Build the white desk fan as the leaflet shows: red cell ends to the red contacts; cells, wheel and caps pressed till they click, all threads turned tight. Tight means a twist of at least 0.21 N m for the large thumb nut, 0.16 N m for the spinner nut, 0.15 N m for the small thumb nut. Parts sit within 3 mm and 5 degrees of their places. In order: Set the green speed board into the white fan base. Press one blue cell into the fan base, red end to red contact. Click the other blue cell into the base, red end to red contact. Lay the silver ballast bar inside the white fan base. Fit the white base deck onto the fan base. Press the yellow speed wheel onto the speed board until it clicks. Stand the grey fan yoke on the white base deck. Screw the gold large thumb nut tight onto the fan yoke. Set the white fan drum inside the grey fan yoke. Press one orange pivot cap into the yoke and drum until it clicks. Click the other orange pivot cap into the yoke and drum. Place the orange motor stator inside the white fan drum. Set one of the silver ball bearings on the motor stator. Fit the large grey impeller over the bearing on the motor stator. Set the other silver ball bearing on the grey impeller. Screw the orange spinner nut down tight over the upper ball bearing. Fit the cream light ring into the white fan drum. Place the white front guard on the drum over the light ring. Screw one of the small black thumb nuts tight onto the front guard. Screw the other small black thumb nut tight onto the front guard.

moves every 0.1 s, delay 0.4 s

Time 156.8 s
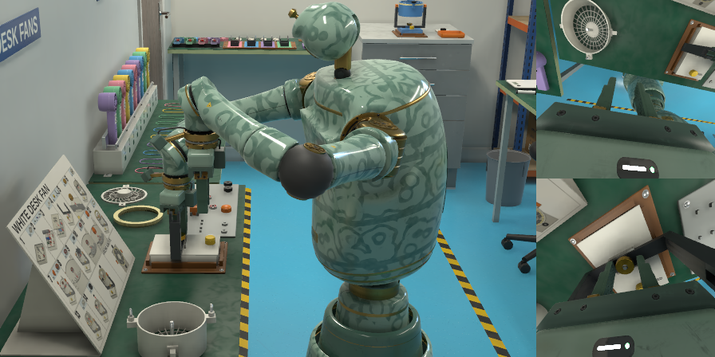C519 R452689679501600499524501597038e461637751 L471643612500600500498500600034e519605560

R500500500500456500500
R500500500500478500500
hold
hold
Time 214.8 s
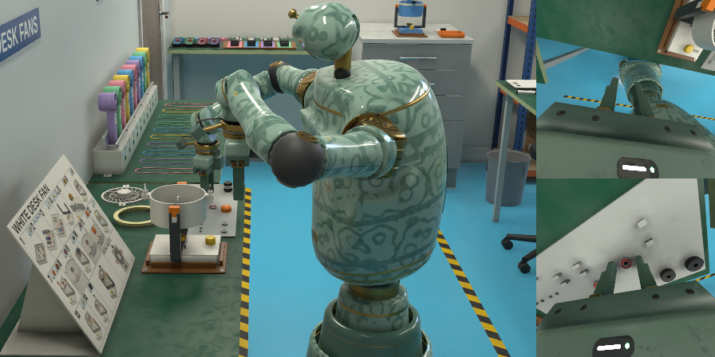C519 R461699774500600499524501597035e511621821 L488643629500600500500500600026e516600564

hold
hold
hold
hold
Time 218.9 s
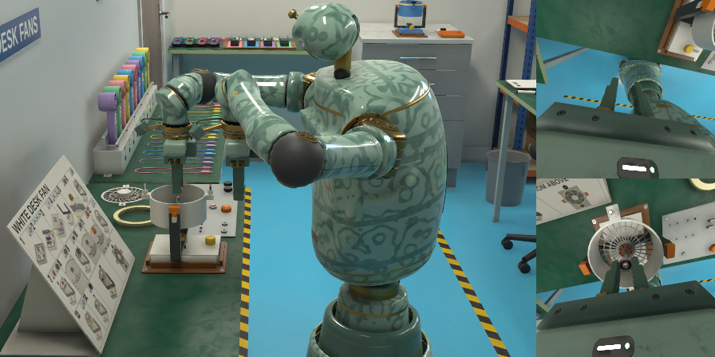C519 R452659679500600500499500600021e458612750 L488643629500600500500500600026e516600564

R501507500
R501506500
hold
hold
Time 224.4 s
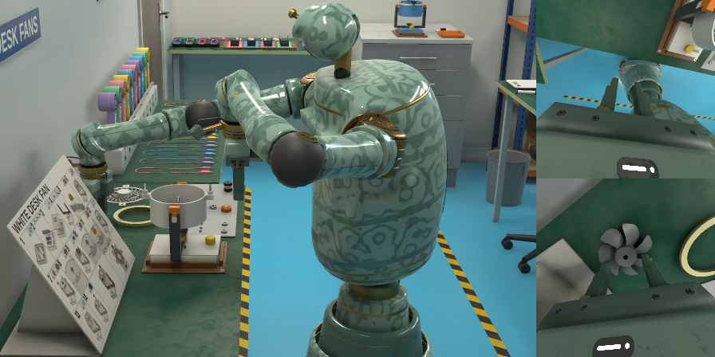C519 R398691698500600499525501597055e461629734 L488643629500600500500500600026e516600564

R500505501
hold
hold
R501499499500500500460
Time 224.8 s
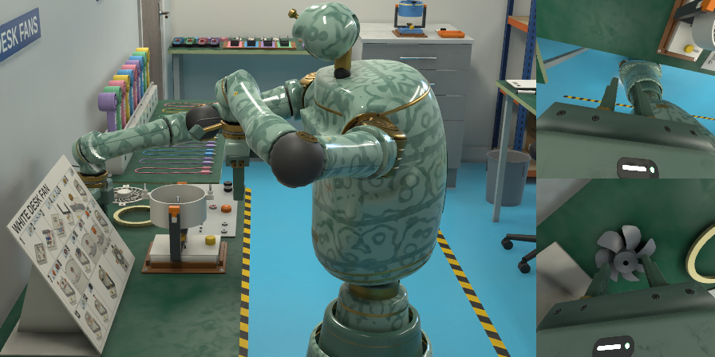C519 R398696698500600498525501597055e461632731 L488643629500600500500500600026e516600564

R501499500500500500460
R500499500500500500460
hold
hold
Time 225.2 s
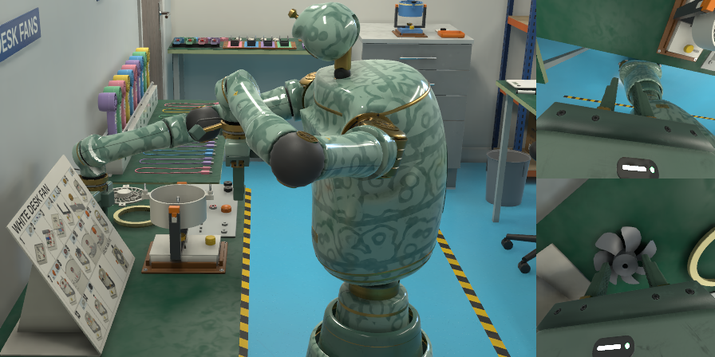C519 R398698698500600498525501597055e462632731 L488643629500600500500500600026e516600564

hold
hold
hold
R501494500
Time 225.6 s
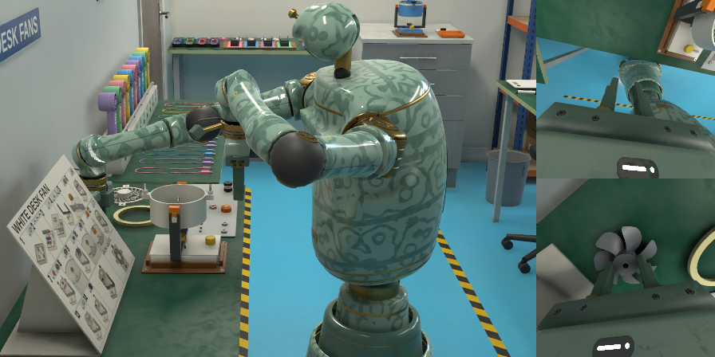C519 R398698698500600498525501597041e462632730 L488643629500600500500500600026e516600564

R501487500
R501474500
R501464500
R501457501
R501456501e496477507
R501455500
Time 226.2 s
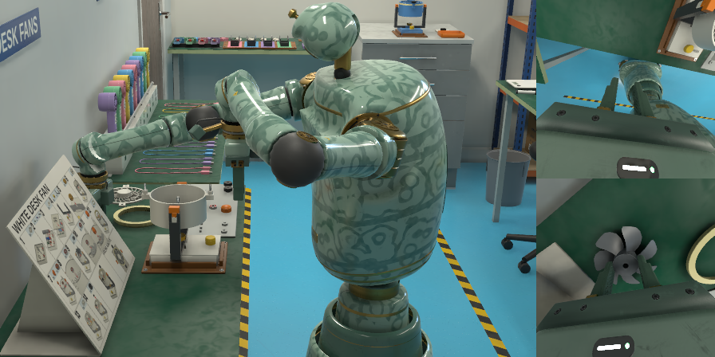C519 R398696698500600499525501597041e461631732 L488643629500600500500500600026e516600564

R503455501
R510455501500498500500
R518457502500496500500
R529464504500493500500
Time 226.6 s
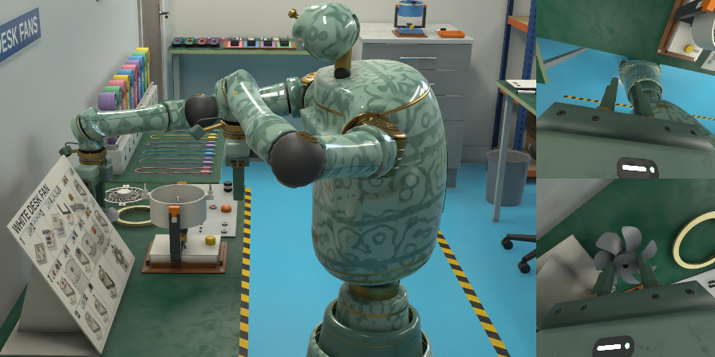C519 R398681698500600498525502597041e459624736 L488643629500600500500500600026e516600564

R539471505500491499500
R548479505500489499500
R552485502500487499500
R554487494501486498500
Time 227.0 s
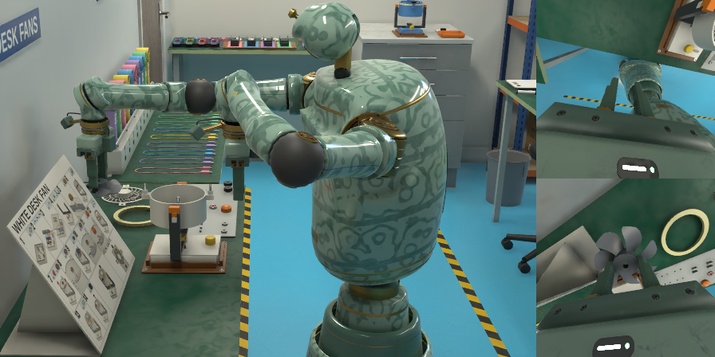C519 R401661698500600498522502597041e458616743 L488643629500600500500500600026e516600564

R552487485501486498500
R548488474500486498500
R544489467500486499500
R539495463500487499500
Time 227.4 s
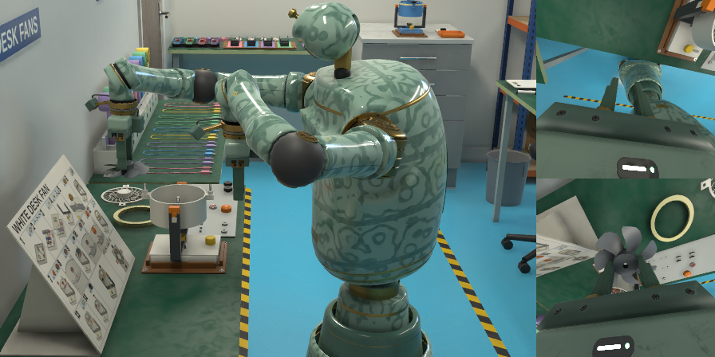C519 R420651700499600498507502600041e459613759 L488643629500600500500500600026e516600563

R535503463500488499500
R525518473500492499500
R516530483500495499500
R508530493
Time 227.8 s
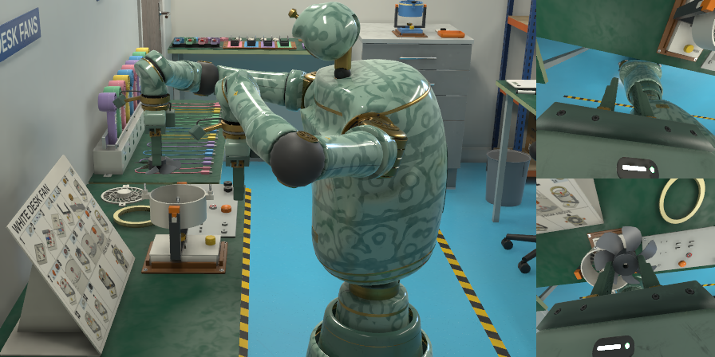C519 R440646691500600499487501599041e459608758 L488643629500600500500500600026e516600564

R503523498
R501511500
R501503500
hold
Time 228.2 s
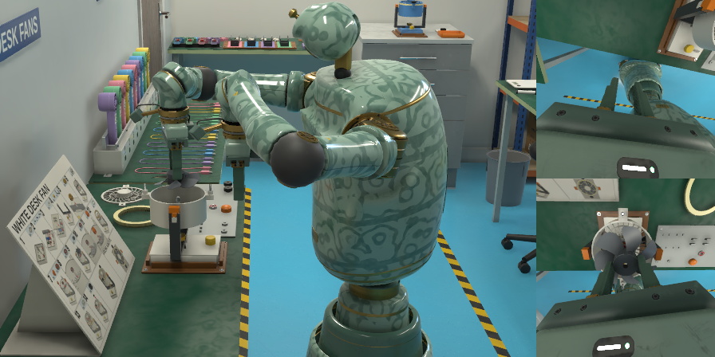C519 R451652680502600500474500597041e458612750 L488643629500600500500500600026e516600564

hold
hold
hold
hold
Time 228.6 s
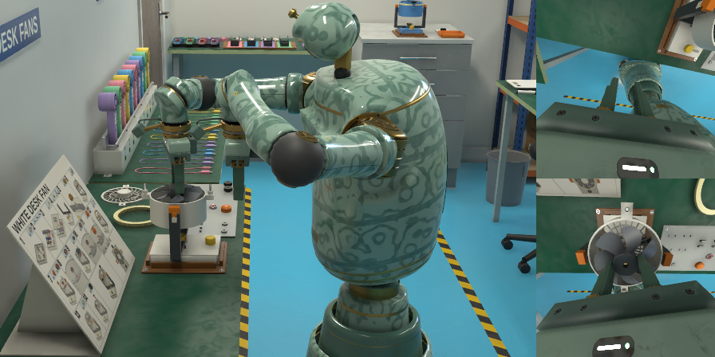C519 R452658679502600500474501596041e458617750 L488643629500600500500500600026e516600564

R500503500500499501500
R500507500499499501500
R500508500
R500507500
R500506500
R500505500
R501503500
hold
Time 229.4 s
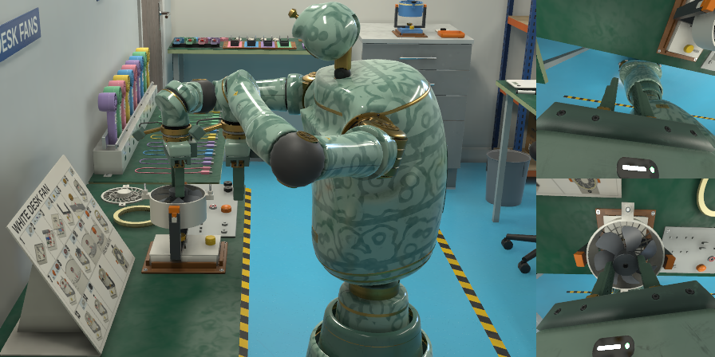C519 R452661679501600499473502596041e458619750 L488643629500600500500500600026e516600564

hold
hold
R500503500
R500507500
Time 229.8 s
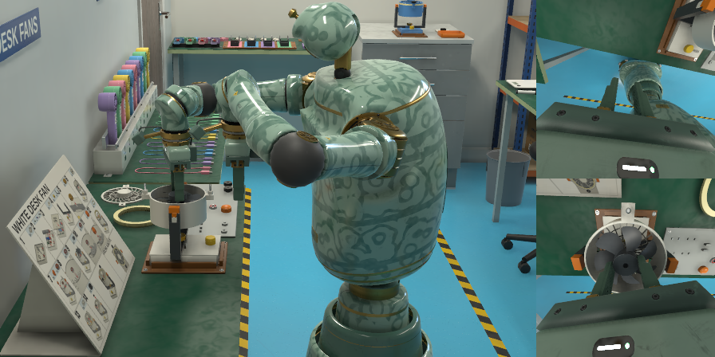C519 R452663679501600499473502596041e458621750 L488643629500600500500500600026e516600564

R500510500
R501511500
R501510501
R500507501
R500505500
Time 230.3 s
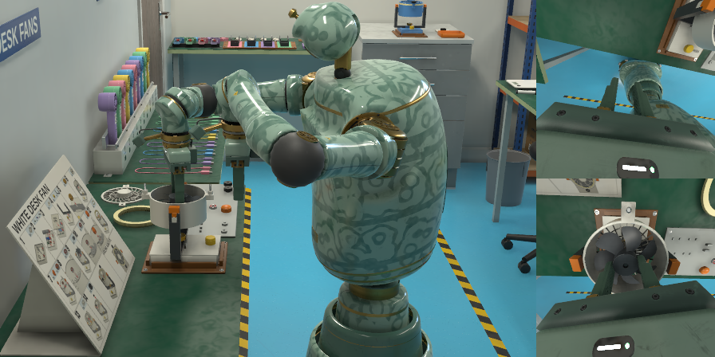C519 R452664679501600499473502596041e459622750 L488643629500600500500500600026e516600564

R500503500
R501502500
hold
hold
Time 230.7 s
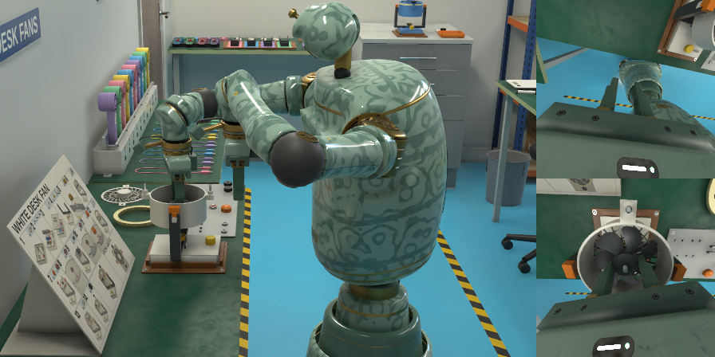C519 R452669679501600499473502596041e459625750 L488643629500600500500500600026e516600564

R501502500500500500511
hold
hold
hold
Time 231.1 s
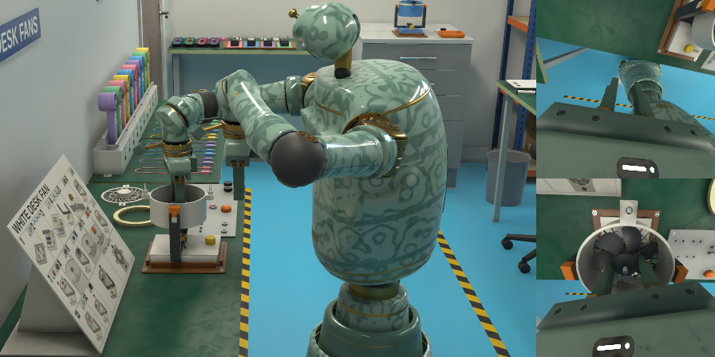C519 R452669679501600498473502596041e459626750 L488643629500600500500500600026e516600564

hold
hold
R501492500
R501481500
R501467501
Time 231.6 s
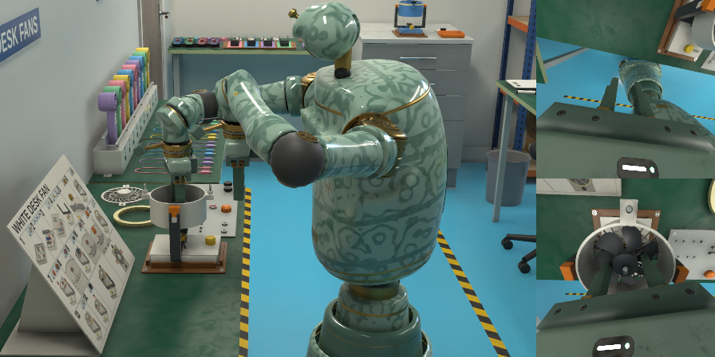C519 R452670679501600498473502596052e459626750 L488643629500600500500500600026e516600564

R502460505
R504463517
R506473531500500500496
R508493543
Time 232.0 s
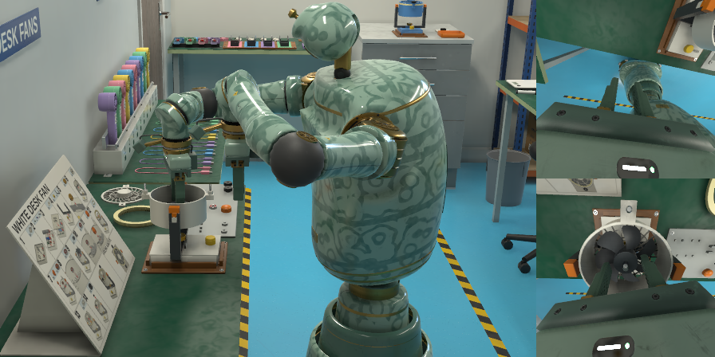C519 R452668679501600498473502596052e459623750 L488643629500600500500500600026e516600564

R510511549500500500497
R510522551e514521549
R510525551501500499497e518523549
R510525551e522522547
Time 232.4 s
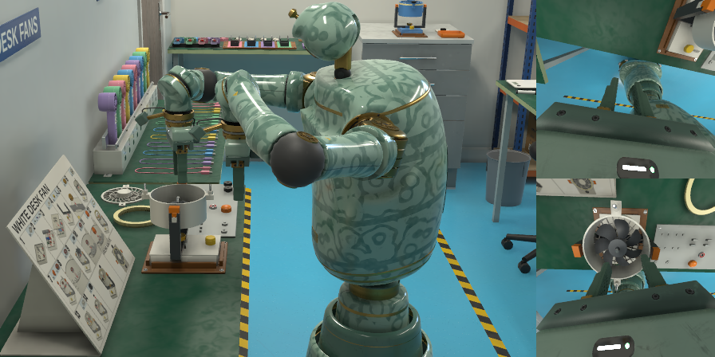C519 R453652685500600498473502596049e459612757 L488643629500600500500500600026e516600564

R511525551
R511525551
R511525551500500499496
R510524550
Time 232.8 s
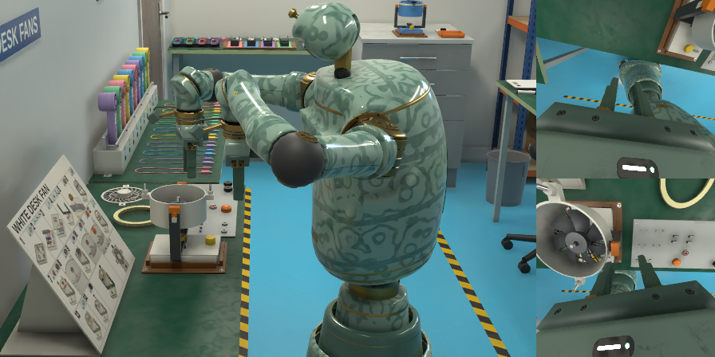C519 R457659706500600498473502596043e464618777 L488643629500600500500500600026e516600563

R510524550501500500497
R511524551
R510525549
R508530540
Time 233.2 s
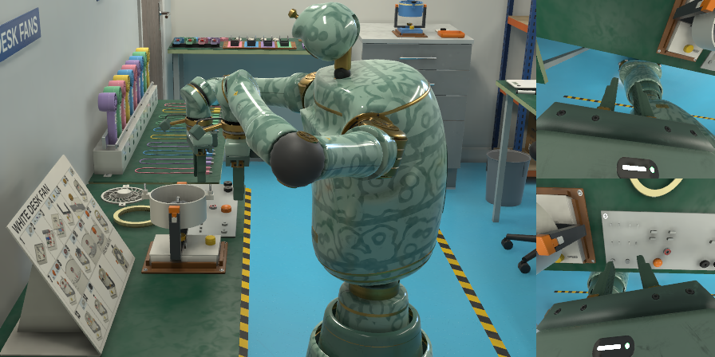C519 R461669727501600498473502596039e478626797 L488643629500600500500500600026e516600563

R506534528
R504530516
R502522506
R501512501
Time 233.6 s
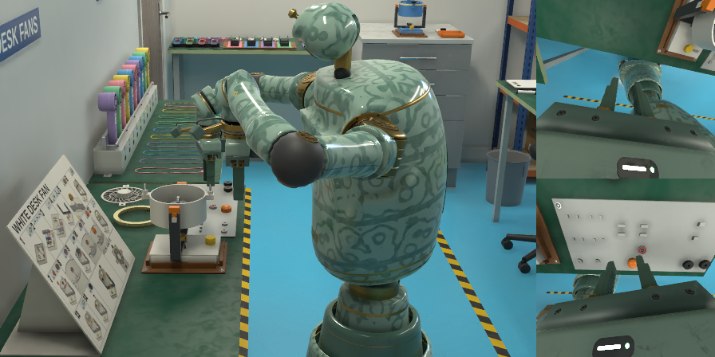C519 R465680748501600498473502596036e497627813 L488643629500600500500500600026e516600563

hold
R500500500
hold
hold
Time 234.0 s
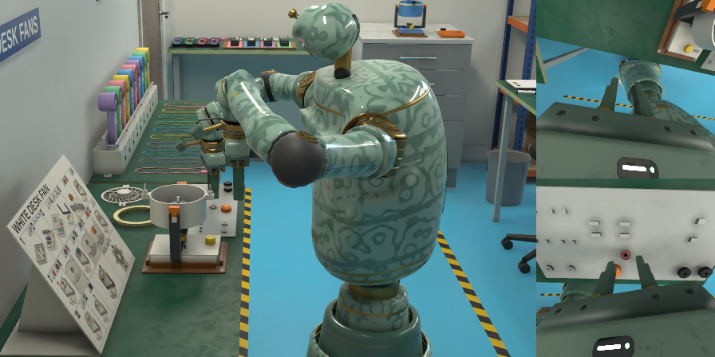C519 R466691756501600499473502596036e505627817 L488643629500600500500500600026e516600564

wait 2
R500506500500501500500
R499514500
R499517500
R500515500
R501509499
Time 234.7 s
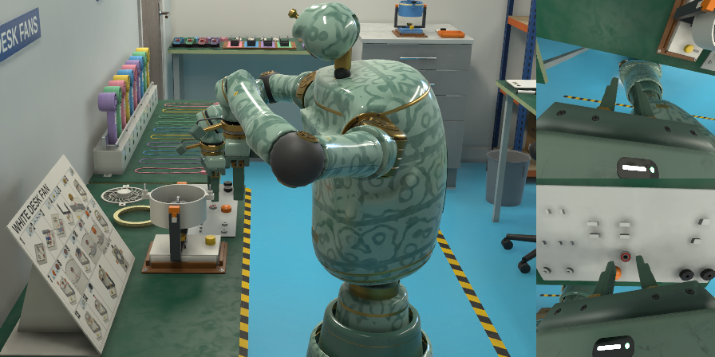C519 R466693756500600499473501596036e505627817 L488643629500600500500500600026e516600564

hold
hold
R501499500500500500464
hold
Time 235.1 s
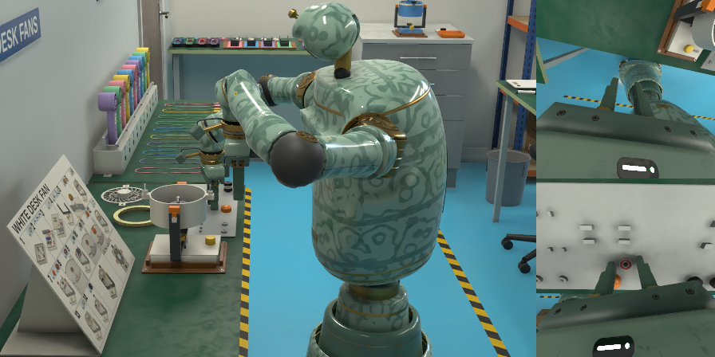C519 R466700756501600499474502596036e504630816 L488643629500600500500500600026e516600564

hold
R500500500
hold
hold
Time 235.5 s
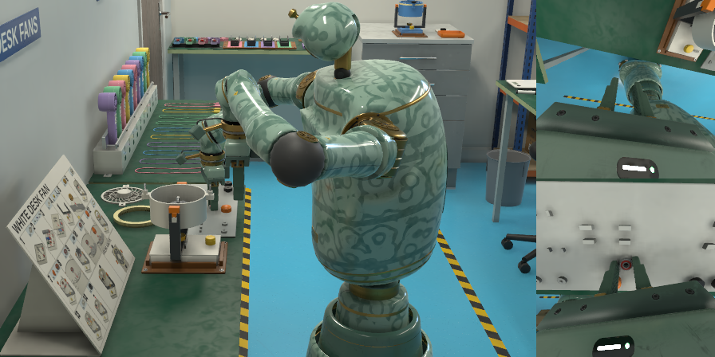C519 R466700756501600499473502596020e504630816 L488643629500600500500500600026e516600564

R500495500
R500488500
R500476500
R501466500
R501460498
R500459495
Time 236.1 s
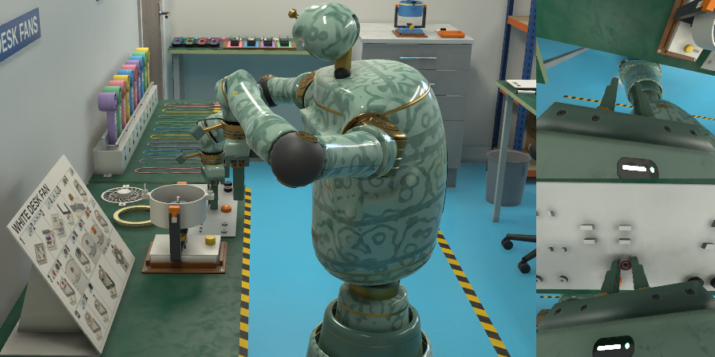C519 R466699756501600499474502596020e504630816 L488643629500600500500500600026e516600564

R497459485500499499500
R495463474500497499500
R493470463500496500500
R491477454500495500500
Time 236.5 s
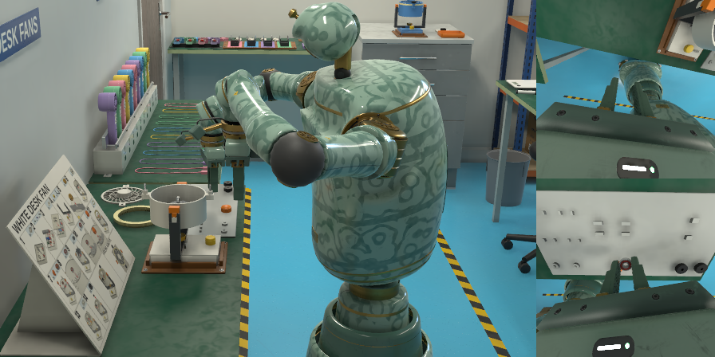C519 R466687756500600499474501596020e505626817 L488643629500600500500500600026e516600564

R491482451500495500500
R490483449500495500500
R491484450500495500500
R491484450500495500500
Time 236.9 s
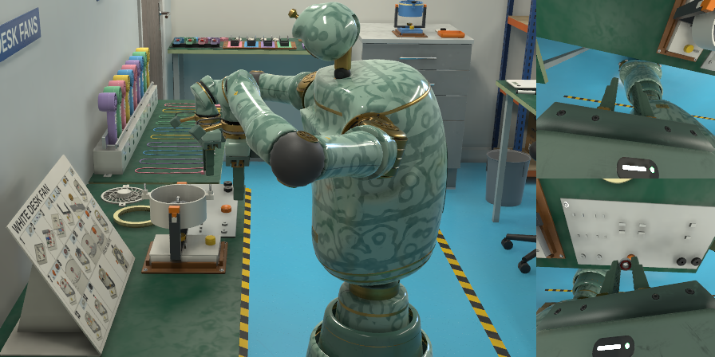C519 R464670744501600499470501595020e494626812 L488643629500600500500500600026e516600564

R492483450499495501500
R491483450499495501500
R491483451499495500500
R491484451499495500500
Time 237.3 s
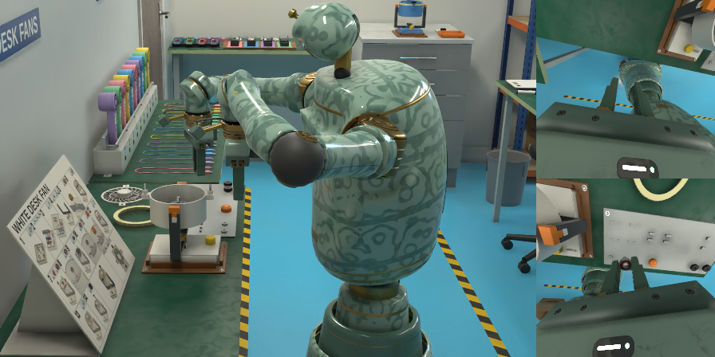C519 R460664723502600500462501593020e475625794 L488643629500600500500500600026e516600564

R492484451499495501500
R492486451500495501500
R492497456500496500500
R493510465499497500500
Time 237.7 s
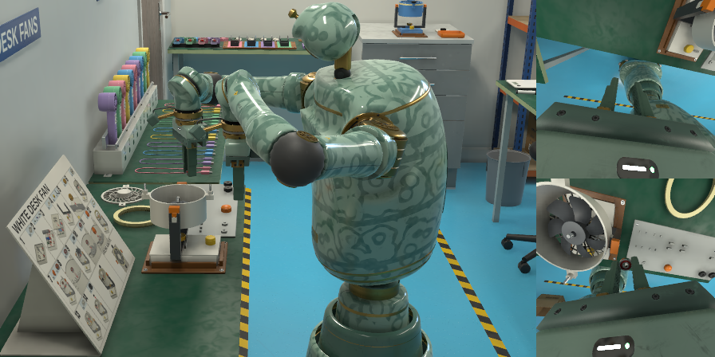C519 R456657702502600500456501590020e463619774 L488643629500600500500500600026e516600564

R496517480
R498517493
R500512500
R500504501
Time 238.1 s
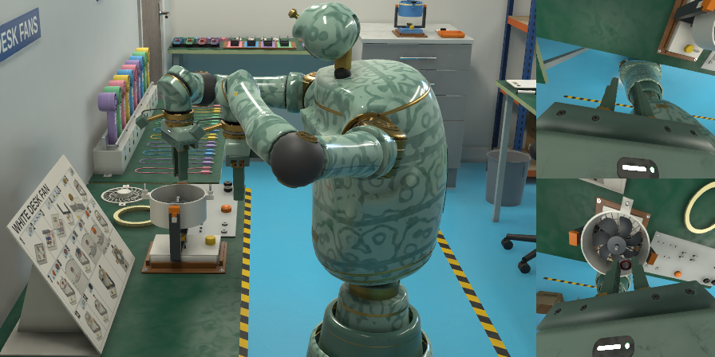C519 R453653682502600501450500587020e459615754 L488643629500600500500500600026e516600564

hold
hold
hold
hold
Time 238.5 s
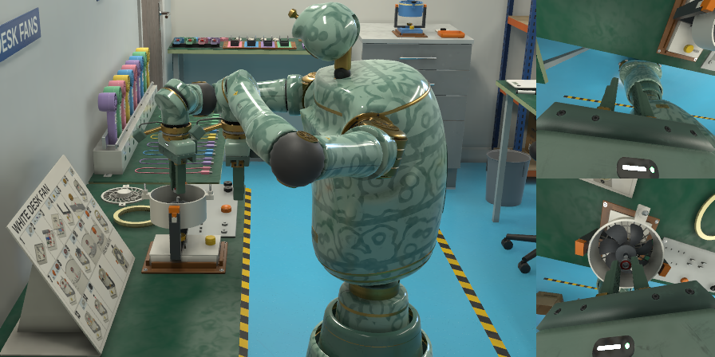C519 R452659679501600499449501586020e458620749 L488643629500600500500500600026e516600564

hold
R500503500
R500507500
R500508501
R501507501
R501506500
R501505500
R500503500
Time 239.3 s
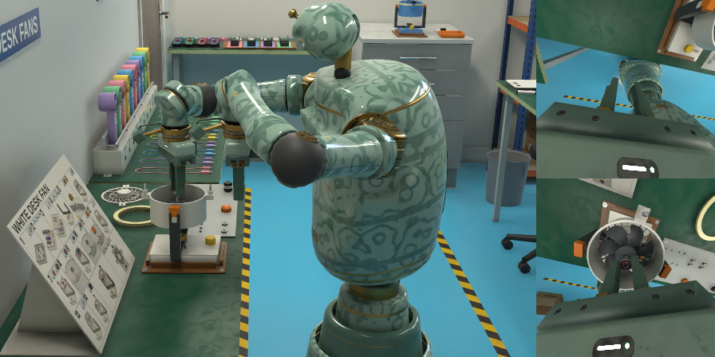C519 R452660679501600499449501586020e458622749 L488643629500600500500500600026e516600564

hold
hold
hold
R501503500
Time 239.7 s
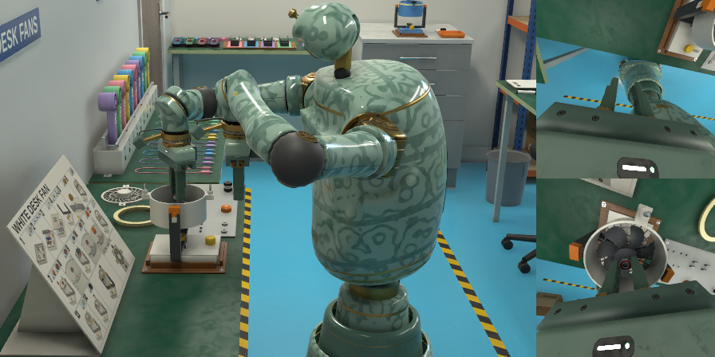C519 R452664679501600499449501586020e459624749 L488643629500600500500500600026e516600564

R501506500
R501507500
R500505500
R500504500
R501503500
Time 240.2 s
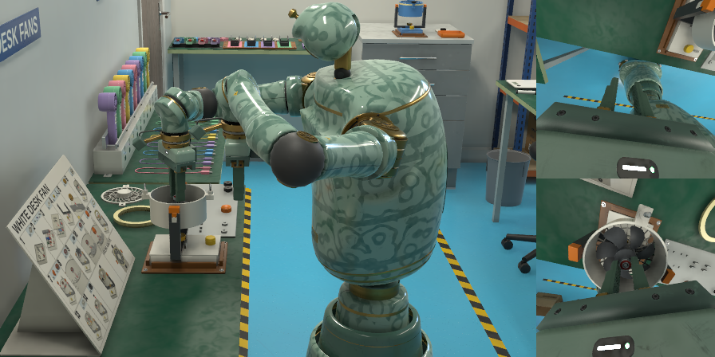C519 R452664679501600499449501586020e459625749 L488643629500600500500500600026e516600564

R501502501
hold
hold
R500501500500500500510
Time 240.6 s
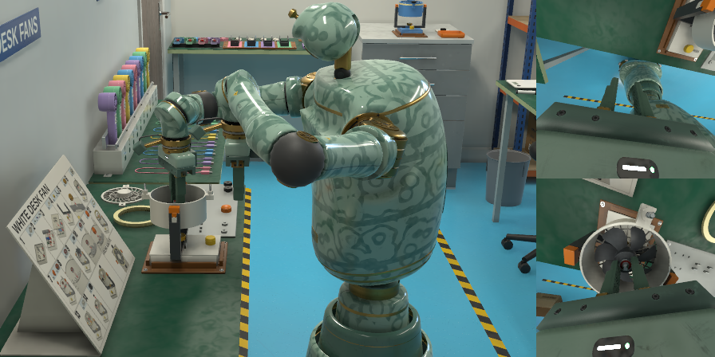C519 R452667679501600499449501586020e459627749 L488643629500600500500500600026e516600564

hold
hold
R500501501
hold
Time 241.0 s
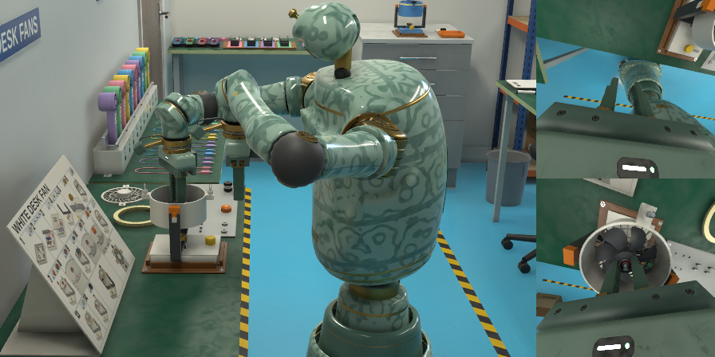C519 R452667679501600499449502586020e459627749 L488643629500600500500500600026e516600564

hold
R500493501
R501482501e498489499
R502469504500499501500
R504463509500496500500
R509473524500492500500
R514491538500488500503
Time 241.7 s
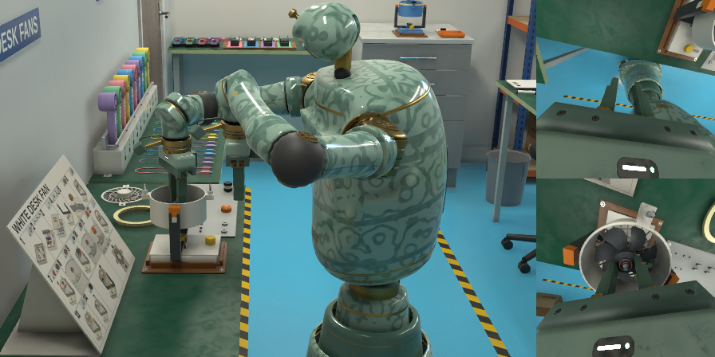C519 R452667679501600499449502586030e459626749 L488643629500600500500500600026e516600564

R516510545500486500500
R516522546501486499504
R516528546501486499500
R516529547500485500500e522532545
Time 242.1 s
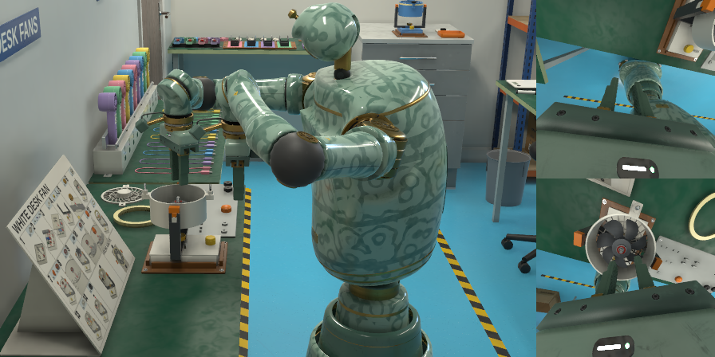C519 R453655682501600499446502584030e458617754 L488642629500600500500500600026e516600564

R516529548500485500500e528532546
R516528547501486500503e531528543
R516528546501486499500
R516529546501485499500
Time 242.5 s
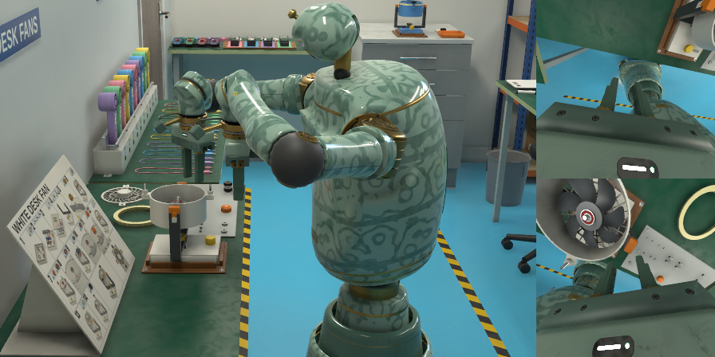C519 R459659700501600499431501572035e463625773 L488643629500600500500500600026e516600563

R516528546501486500500
R517528547501486500503
R517527545500486500500
R515525541500487500500
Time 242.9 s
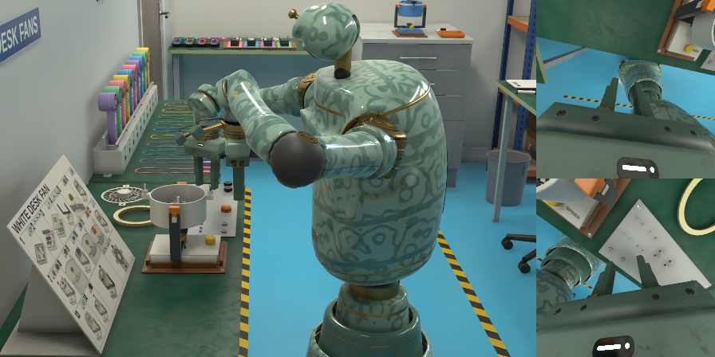C519 R466673722501600498416501554038e476637792 L488643629500600500500500600026e516601563

R511518531501490500500
R507512521501494500500
R504506509500497500500
hold
